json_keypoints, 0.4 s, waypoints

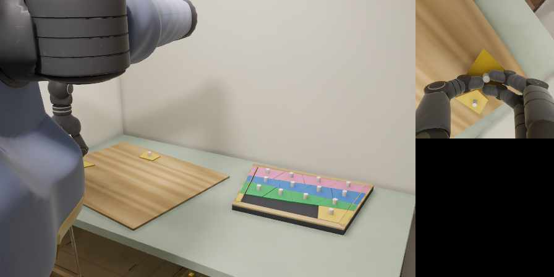R 733 124 56, -2 4 -100, -20 98 4, 1, tips 0 -13 158, 15 16 160, -15 6 157. Base. Camera -516 -470 600, 94 8 -33, 8 -100 0
{"arm": {"points": [735.0, 118.9, 175.8, 735.3, 113.2, 55.5, 731.0, 134.2, 56.4], "thumb": [0.0, -12.7, 158.1], "index": [15.2, 16.3, 160.2], "middle": [-15.2, 6.1, 157.5]}, "base": [0.0, 0.0, 0.000]}

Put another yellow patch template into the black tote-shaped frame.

{"arm": {"points": [708.6, 1.2, 177.4, 707.6, -4.4, 57.2, 703.0, 15.0, 58.0], "thumb": [0.0, -8.4, 155.7], "index": [15.2, 10.0, 157.7], "middle": [-15.2, 5.4, 157.6]}, "base": [0.0, 0.1, 0.001]}
